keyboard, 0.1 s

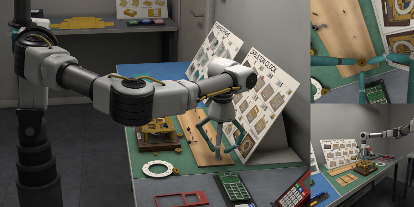R 199 676 1163, 0 100 -1, 73 0 -69, 31, tips 0 -22 168, 19 11 167, -19 11 167. Camera 683, 0 38 92, 100 1 0

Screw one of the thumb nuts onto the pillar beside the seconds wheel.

> a1 f2 w1
